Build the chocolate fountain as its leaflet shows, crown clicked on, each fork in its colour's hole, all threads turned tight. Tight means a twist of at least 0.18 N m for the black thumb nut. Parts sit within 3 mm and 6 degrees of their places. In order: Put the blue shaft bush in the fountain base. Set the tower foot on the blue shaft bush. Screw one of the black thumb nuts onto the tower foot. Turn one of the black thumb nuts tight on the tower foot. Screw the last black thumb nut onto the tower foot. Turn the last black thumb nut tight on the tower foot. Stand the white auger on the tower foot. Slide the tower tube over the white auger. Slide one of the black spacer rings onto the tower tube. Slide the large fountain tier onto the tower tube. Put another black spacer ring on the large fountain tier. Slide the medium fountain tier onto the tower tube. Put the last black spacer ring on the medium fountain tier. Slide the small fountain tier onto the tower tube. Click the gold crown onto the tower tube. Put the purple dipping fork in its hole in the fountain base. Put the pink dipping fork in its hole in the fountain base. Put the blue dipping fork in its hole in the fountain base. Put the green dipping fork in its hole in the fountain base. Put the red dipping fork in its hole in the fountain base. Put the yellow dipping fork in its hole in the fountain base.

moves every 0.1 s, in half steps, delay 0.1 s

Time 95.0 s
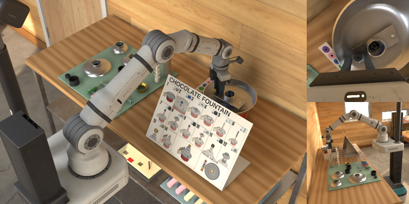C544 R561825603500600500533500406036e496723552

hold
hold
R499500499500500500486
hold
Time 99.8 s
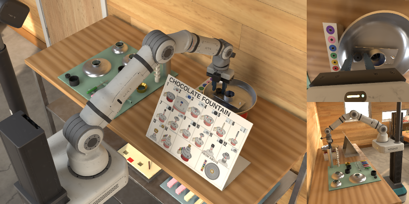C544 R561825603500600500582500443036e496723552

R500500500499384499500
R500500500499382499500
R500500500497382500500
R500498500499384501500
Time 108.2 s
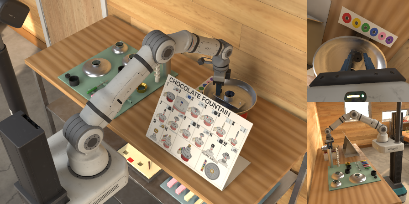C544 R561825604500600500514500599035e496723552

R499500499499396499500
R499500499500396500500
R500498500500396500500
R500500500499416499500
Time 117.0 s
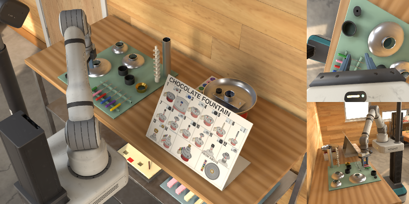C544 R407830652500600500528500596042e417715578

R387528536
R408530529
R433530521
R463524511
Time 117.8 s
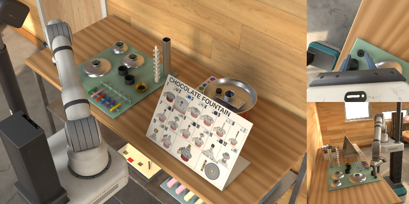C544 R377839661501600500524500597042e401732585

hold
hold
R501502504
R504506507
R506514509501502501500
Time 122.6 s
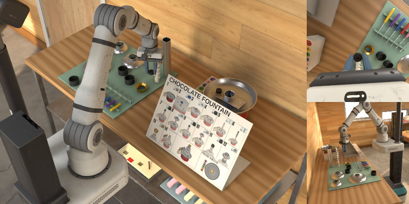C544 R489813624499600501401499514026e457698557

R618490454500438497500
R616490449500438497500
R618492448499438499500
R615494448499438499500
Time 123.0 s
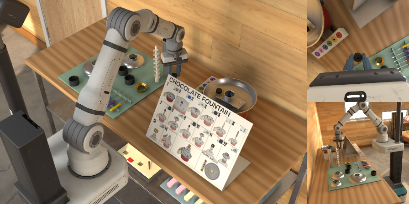C544 R515811614499600501405499468026e469700552

R615496448499440499500
R615496448500444497500
R616498447500452497500
R615500445499460499500
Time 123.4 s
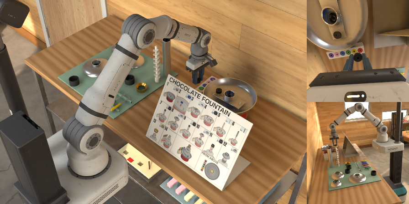C544 R541810603499600500428500430026e482705548

R613506447500474500500
R612512448500486500500
R606520451
R595526456
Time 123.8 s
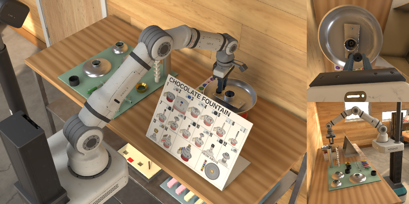C544 R566811591499600500445499417026e496715544

R571530469
R547528479
R523518489
R507508496
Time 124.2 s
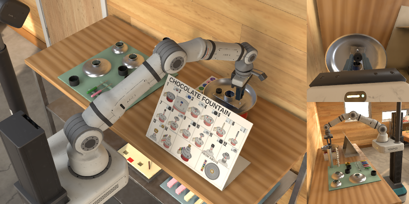C544 R581817585499600500445499416026e506727542

R500504500
hold
hold
hold
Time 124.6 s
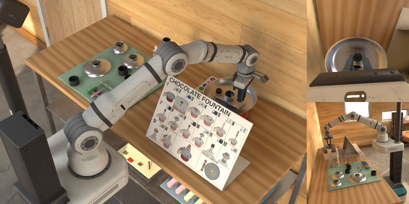C544 R583819584499600500445500416026e507728542

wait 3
R500500500
R500504500
R497508500
R497508500
R499508501
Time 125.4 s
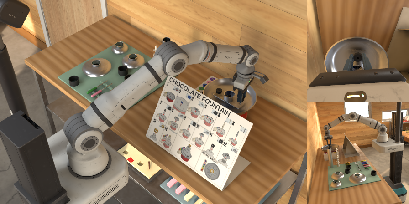C544 R583820584499600500445499416026e507729542

R500508500
R500508500
R499508499
R499510499
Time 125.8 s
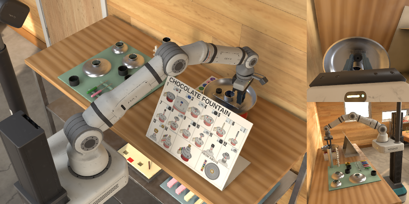C544 R583821584499600500445499416026e507729542

R500510500
R500510500
R500510500
R499508499
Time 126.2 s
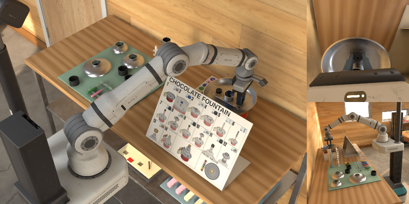C544 R583824584499600500445500416026e508730542

R497506500
hold
hold
R499506501500546500500
R499506501500592500500
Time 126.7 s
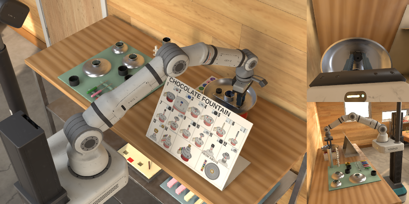C544 R583824584500600500445500416026e508731542

R499506501500608500500
R499506501500608500500
R499506501501610499500
R499508501501610499500
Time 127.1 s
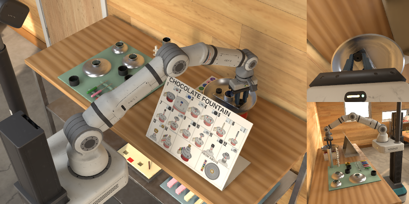C544 R583824584500600500403499475026e508731542

R500506503501610501500
R500506503501610501500
R500506503501610501500
R501506501501610501500
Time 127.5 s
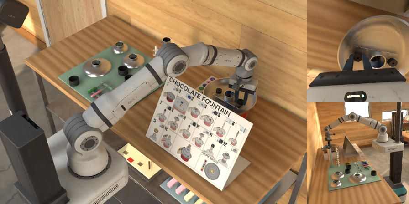C544 R583824584500600500416500554026e508731542

R501506501501610499500
R501506501501610499500
R501506501501610501500
R501508501501610501500
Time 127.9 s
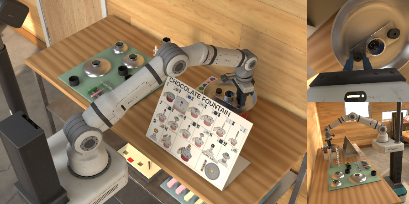C544 R583824584500600500473500596026e508731542

R501508501501610499500
R503508500501610499500
R503508500503610500500
R503508500501610501500
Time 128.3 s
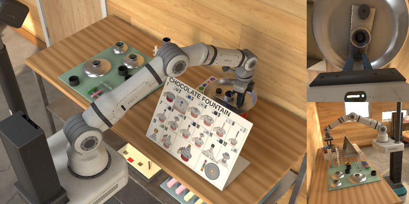C544 R583824584500600500560500580026e508731542

R501508499500610500500
R501508499500610500500
R501508499500610500500
R501508499500610500500
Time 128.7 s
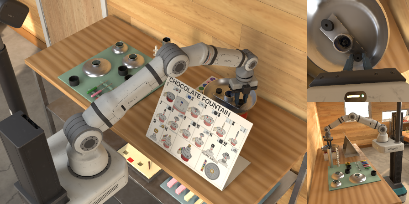C544 R583824584499600500599501510026e508731542

R501508499500610500500
R500508497500604500500
R500508497500566500500
hold
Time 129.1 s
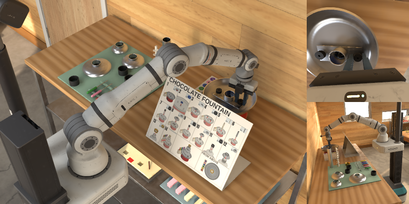C544 R583825584500600500576500435026e508731542

R500506497500504500500
hold
R500500500
hold
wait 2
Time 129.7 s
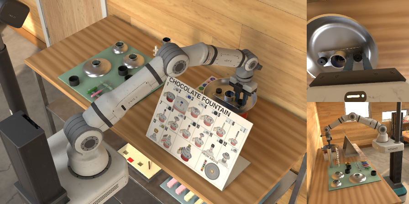C544 R583825584500600500569500428026e508730542

R500500500500500500510
R500500500500500500509
hold
hold
R500500500500496500500
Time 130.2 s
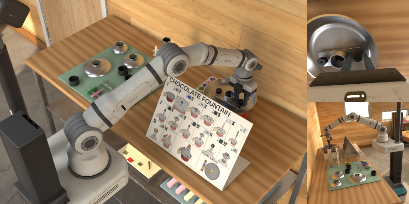C544 R583825584500600500569500428035e508731542

R500502500500460500500
R499504499500414500500
R499504499500390500500
R499502499500384500500
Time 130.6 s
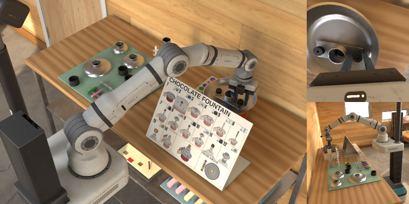C544 R583825584499600500589501454035e508731542

R500500500500384500500
R500498500500384500500
R500498500499382499500
R500500500499382499500
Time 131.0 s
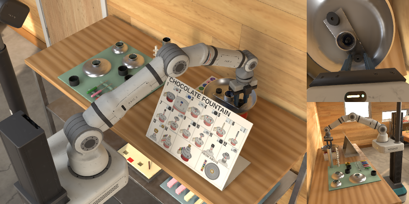C544 R583825584499600500588501548035e508731542

R499500499500384500500
R499500499500384500500
R500498500500382500500
R499498501500382500500
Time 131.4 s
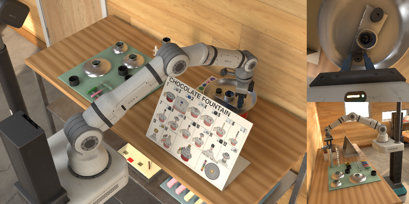C544 R583825584500600500518500598035e508730542

R499500501500384500500
R499500499499384499500
R499500499499382499500
R500500500499382501500
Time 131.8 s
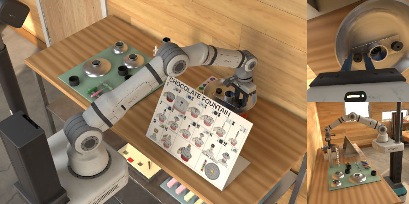C544 R583825584500600500435500576035e508730542

R500500500499384501500
R500500500500384500500
R500498500501382499500
R500498500499382499500
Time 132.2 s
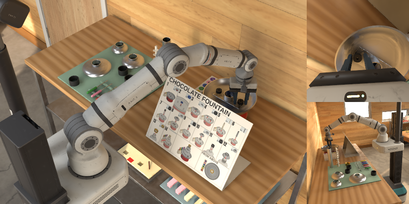C544 R583825584499600500400499498035e508731542

R500500500499384499500
R500500500500384500500
R500500497500382500500
R499500499500382500500
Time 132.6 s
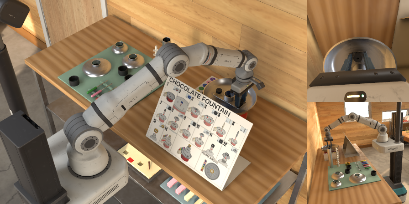C544 R583825584499600500438500421035e508731542

R499498501500384500500
R500498500500386500500
R500500500500422500500
R500500500500470500500
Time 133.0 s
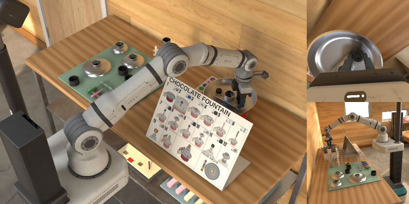C544 R583825584499600500518500402035e508731542

hold
hold
R500500500500500500487
hold
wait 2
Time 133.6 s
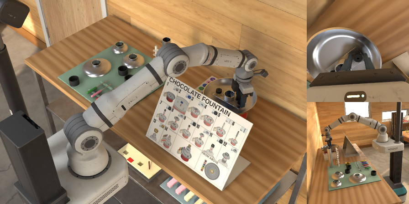C544 R583825584499600500524500403032e508731542

R500498500501500499492
hold
R500498500500518500500
R500498500500564500504
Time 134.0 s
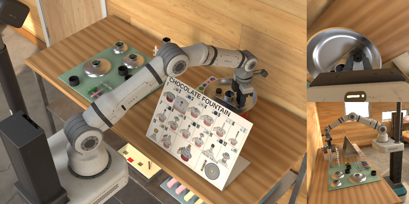C544 R583825584500600500524500403026e508731542

R500498500500602500500
R500498500500614500500
R500498500500616500500
R499498499500618500500
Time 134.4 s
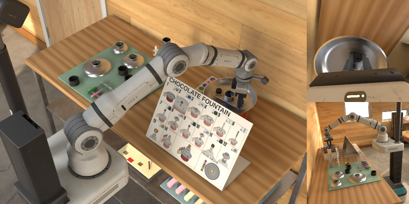C544 R583825584500600500461500408026e508731542

R499498499501618499500
R499498499501618501500
R499498499501618501500
R499498499500616500500
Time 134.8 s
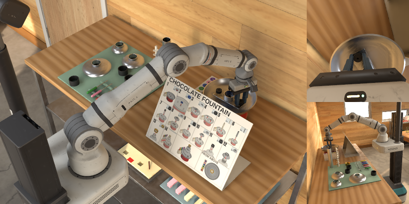C544 R583825584499600500404499473026e508731542

R499498499500616500500
R499498499500618500500
R497498497500618500500
R497498497500618500500
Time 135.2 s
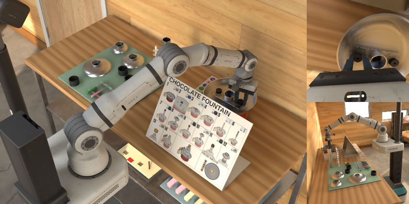C544 R583826584500600500418500557026e508731542

R496498499500618500500
R496498499500616500500
R497498500501616501500
R497498500501618501500
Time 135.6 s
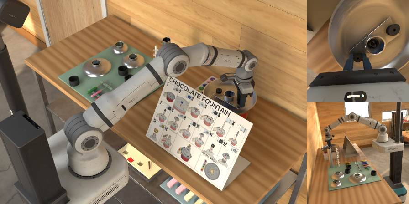C544 R583826584500600500492500600026e508731542

R497500500500618500500
R497500500501616499500
R497500500503616500500
R497500500501618501500
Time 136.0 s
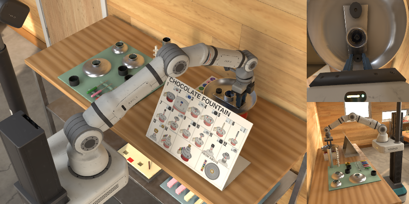C544 R583826584500600500572500569026e508731542

R497500500500618500500
R497500500500616500500
R499500501501616501500
R499500501501618499500
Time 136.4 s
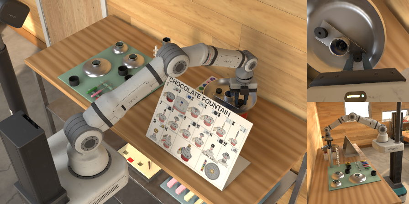C544 R583826584499600500599500488026e508731542

R499500501501600499500
R499500501500554500500
hold
hold
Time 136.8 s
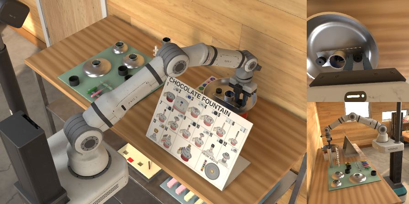C544 R583826584500600500571500429026e508731542

R499498501500500500510
R499498501500500500509
hold
hold
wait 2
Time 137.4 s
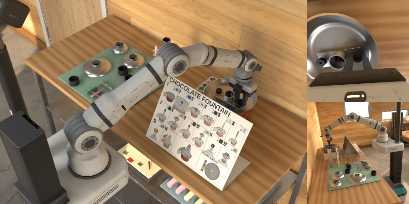C544 R583826584500600500569500428030e508731542

R500500500500496500500
R501500499500460500500
R500500497500414500500
R499498499500388500500
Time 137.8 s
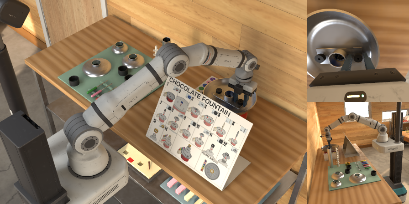C544 R583826584500600500583500444035e508731542

R500498500500384500500
R500500500500384500500
R500500500500382500500
R500500500500382500500
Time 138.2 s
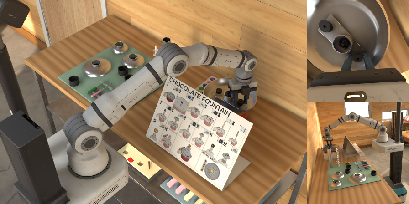C544 R583826584500600500596500528035e508731542

R499500499500384500500
R499500499500384500500
R500498500499382499500
R500498500499382499500
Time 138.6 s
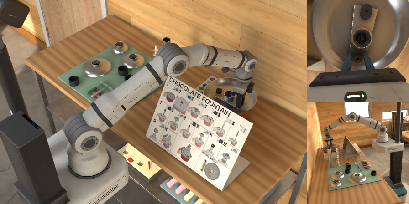C544 R583826584500600501539500592035e508731542

R500500500499384501500
R500500500499384501500
R500500500500382500500
R500498500501382499500
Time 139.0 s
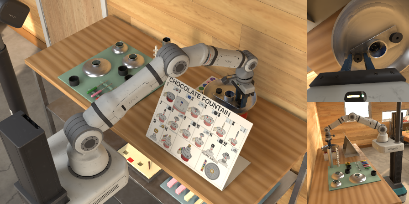C544 R583826584499600500464500593035e508731542

R500498500500384500500
R500498500499384499500
R500500500499382499500
R499498499500382500500
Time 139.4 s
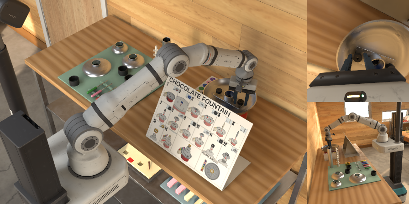C544 R583825584500600500402500520035e508731542

R499500499500384500500
R500500500500384500500
R500500500500382500500
R500500500500382500500
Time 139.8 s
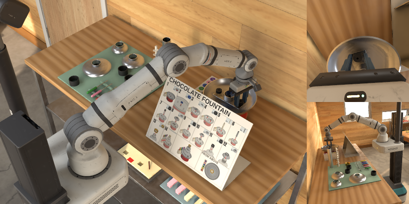C544 R583825584499600500416499446035e508731542

R500498500499384499500
R500498500499384499500
R500500500500386500500
R500500500500422500500
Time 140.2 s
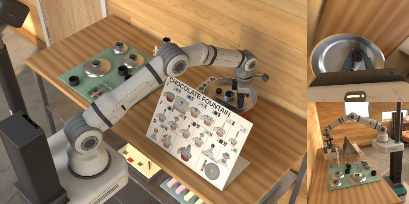C544 R583825584500600500500500400035e508731542

R500500500500468500500
hold
hold
R499498499500502500487
R499498499
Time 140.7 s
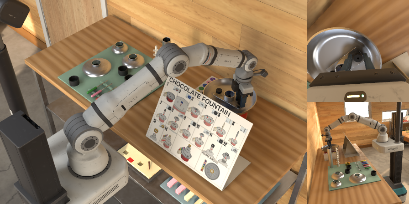C544 R583826584500600500524500403035e508731542

hold
hold
R500500500500500500492
hold
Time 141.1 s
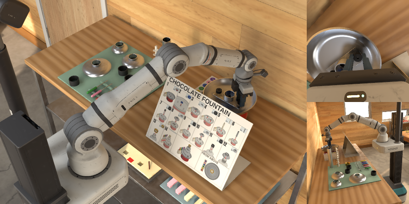C544 R583825584500600500524500403026e508731542

R500500500500502500500
R500500500501540499504
R500500500501588499500
R500500500501610501500
R500500500501616501500
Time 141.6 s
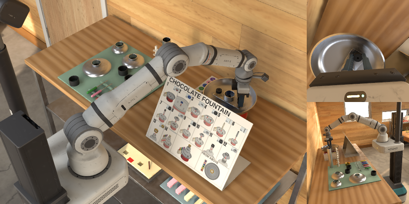C544 R583825584500600500481500402026e508730542

R500500500500618500500
R500500497500618500500
R500500497501616499500
R500500497501616499500
